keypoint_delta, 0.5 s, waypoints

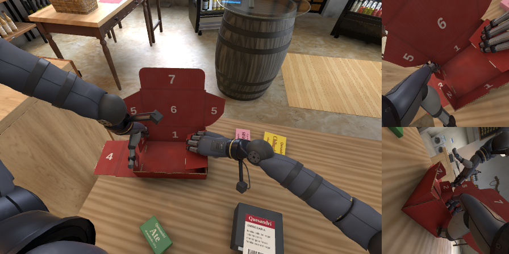R 37 565 371, -23 81 54, -95 -31 6, 59, tips 16 17 124, 20 93 124, 3 88 125, -13 77 122, -28 80 109. L -166 518 330, 0 93 -36, -3 -36 -93, 96, tips 13 36 106, 21 -130 107, 4 -130 108, -13 -131 105, -31 -124 84. Base. Head 20 50. Camera 1423, 0 76 64, 100 0 0

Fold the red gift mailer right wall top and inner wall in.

R502510504494497496522512496t500503500i501486501m501493500r500501500l500501500 L501500500500500500500501500t501500500i500501500m500500500r500500500l500499499 B500500500 E499500
